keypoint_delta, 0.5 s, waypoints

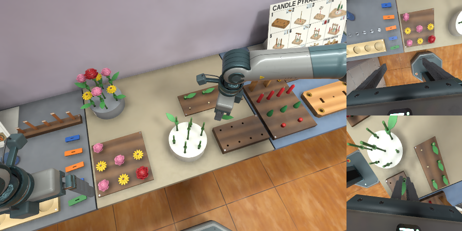R 152 658 363, 0 100 1, 29 -1 96, 13. L -294 548 61, 0 100 0, 96 0 29, 128. Base. Camera 793, -2 88 48, 100 2 0

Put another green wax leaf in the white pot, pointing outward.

R430470395490500509510501487 L499501500500499500500499500 B500500500
